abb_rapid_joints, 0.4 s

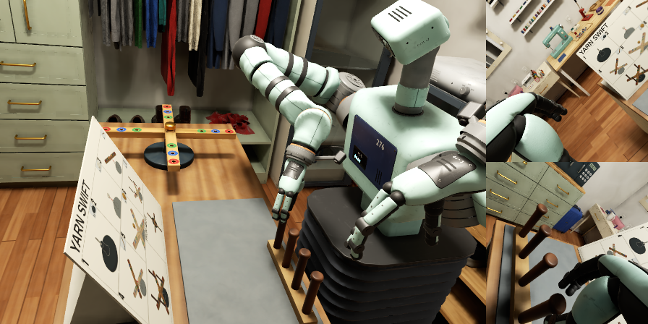R joints 113 35 -85 128 83 -76 105, 337 81 132, 0 -1 -100, 70 71 -1, 35, tips 13 16 105, 20 63 106, 6 64 105. L joints 72 125 -33 107 143 -92 44, 381 432 371, 0 0 -100, -100 0 0, 81, tips 13 10 103, 18 -89 104, 3 -90 105. Torso joints 221. Base. Camera 647 684 626, -27 -83 -50, -96 24 13
T_ROB_R: MoveAbsJ [113.2,35.1,-84.7,128.3,83.1,-75.9,104.9], vmax, fine, tool0;
T_ROB_R: g_MoveTo 35.0;
T_ROB_R: Set_thumb [12.8,15.7,104.8];
T_ROB_R: Set_index [20.0,63.2,105.5];
T_ROB_R: Set_middle [5.5,63.5,105.1];
T_ROB_L: MoveAbsJ [71.6,125.5,-33.3,107.5,143.3,-91.8,44.3], vmax, fine, tool0;
T_ROB_L: g_MoveTo 80.6;
T_ROB_L: Set_thumb [12.7,10.3,103.3];
T_ROB_L: Set_index [17.8,-89.0,104.3];
T_ROB_L: Set_middle [3.5,-89.5,105.2];
Set_torso [220.9];
Set_base [0.0,0.0,0.0];

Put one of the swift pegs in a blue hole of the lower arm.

T_ROB_R: MoveAbsJ [107.8,32.2,-88.6,128.6,74.0,-77.1,108.7], vmax, fine, tool0;
T_ROB_R: g_MoveTo 21.9;
T_ROB_R: Set_thumb [12.8,23.3,104.2];
T_ROB_R: Set_index [20.0,56.8,105.5];
T_ROB_R: Set_middle [5.5,58.6,105.1];
T_ROB_L: MoveAbsJ [71.6,125.6,-33.3,107.5,143.4,-91.8,44.3], vmax, fine, tool0;
